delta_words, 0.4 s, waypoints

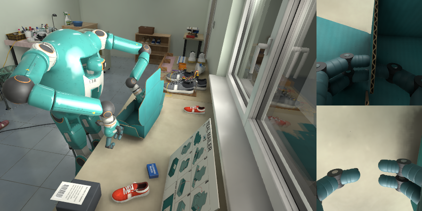R -172 651 750, 8 96 25, 32 -27 91, 23, tips 0 -21 129, 12 20 131, -12 20 130. L -7 693 1132, 60 78 -20, -32 0 -95, 0, tips 0 10 128, 12 -5 129, -12 -5 131. Base. Camera 1476, 3 49 87, 100 -6 0

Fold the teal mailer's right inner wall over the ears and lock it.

R right 28 up 23 away 77 tipaway 14 tipright 5 open 1t500500500i500500500m500500500 L right 1 down 10 away 3 tipaway 0t500486490i500513493m500513491
